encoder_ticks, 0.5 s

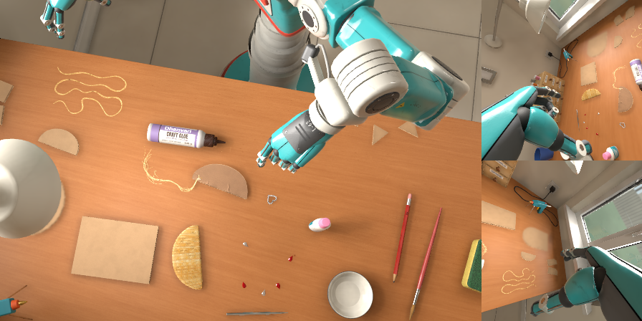R joints 136 10 -83 69 -91 97 -121, 391 5 1092, 0 0 -100, 100 0 0, 63, tips 10 -8 81, 16 69 82, 4 70 83, -7 26 44, -14 25 40. L joints 12 107 49 93 106 -103 16, 269 314 1101, 0 0 -100, -100 0 0, 46, tips 10 7 80, 10 -69 80, 4 -30 54, -7 -26 50, -14 -25 52. Torso joints 249. Camera 398 400 1701, -12 -17 -98, -82 57 0
3599,2166,1101,2834,1009,3150,667,63,10,-8,81,16,69,82,4,70,83,-7,26,44,-14,25,40,2182,3269,2603,3109,3249,876,2236,46,10,7,80,10,-69,80,4,-30,54,-7,-26,50,-14,-25,52,249

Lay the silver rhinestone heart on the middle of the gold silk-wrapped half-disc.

3587,2178,1109,2861,1014,3136,692,63,10,-8,81,15,69,82,4,70,83,-7,26,44,-14,26,40,2198,3221,2591,3166,3213,876,2273,31,10,-5,72,10,-58,73,4,-29,49,-7,-27,43,-14,-26,39,249
